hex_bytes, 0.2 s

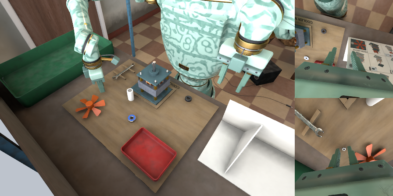R -214 523 511, 0 100 -1, 31 -1 -95, 24. L 233 365 359, -1 100 -1, 76 0 -65, 46. Base. Camera 1375, -2 76 65, 100 3 0

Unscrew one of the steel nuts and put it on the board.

89281A7318037FDA84C8480080080080080080095C800800800
